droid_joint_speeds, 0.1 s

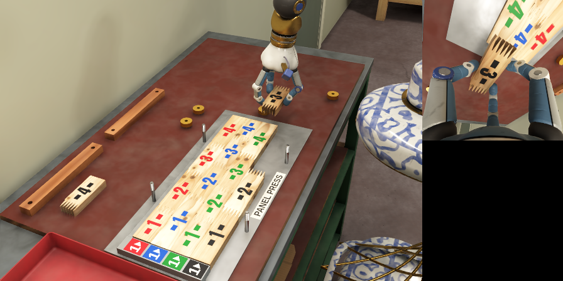R joints 32 30 57 126 -45 39 56, 435 101 98, 11 1 -99, 99 1 11, 53, tips 0 -36 147, 29 18 146, -29 18 146. Torso joints 562. Base. Camera 89 1117 722, 38 -72 -58, -90 -44 -3

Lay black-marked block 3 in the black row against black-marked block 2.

[-0.59, -0.18, 0.06, 0.23, 0.03, -0.07, 0.72, 0.73, 0.000, 0.000, 0.000, 0.000, 0.000, 0.000, 0.000, 0.000, 0.000, 0.000, 0.000, 0.000, 0.00]
